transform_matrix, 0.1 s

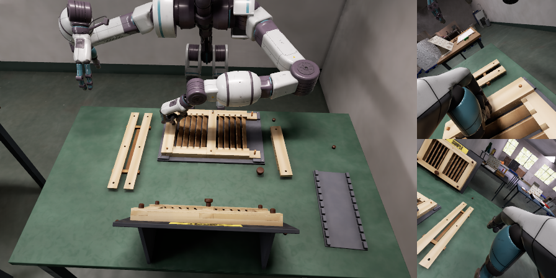R 500 -459 280, 0 0 -100, 100 0 0, 119, tips 21 -14 152, 30 130 154, 6 130 155. L 564 -124 62, -3 -1 -100, 0 100 -1, 0, tips 30 -54 100, 26 -59 153, 8 -54 93. Base. Camera 1493 80 1055, -64 -3 -76, -4 100 0
right matrix: 0.001 1.000 0.003 0.500 1.000 -0.001 -0.005 -0.459 -0.005 0.003 -1.000 0.280; gripper: 0.119; thumb: 0.021 -0.014 0.152; index: 0.030 0.130 0.154; middle: 0.006 0.130 0.155
left matrix: -1.000 0.002 -0.029 0.564 0.003 1.000 -0.010 -0.124 0.029 -0.010 -1.000 0.062; gripper: 0.000; thumb: 0.030 -0.054 0.100; index: 0.026 -0.059 0.153; middle: 0.008 -0.054 0.093
base: 0.000 0.000 0.000

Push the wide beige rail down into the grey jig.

right matrix: 0.001 1.000 0.002 0.502 1.000 -0.001 -0.004 -0.459 -0.004 0.002 -1.000 0.279; thumb: 0.021 -0.013 0.152
left matrix: -1.000 0.003 -0.029 0.564 0.003 1.000 -0.008 -0.124 0.029 -0.008 -1.000 0.053; thumb: 0.030 -0.055 0.100; index: 0.026 -0.061 0.154
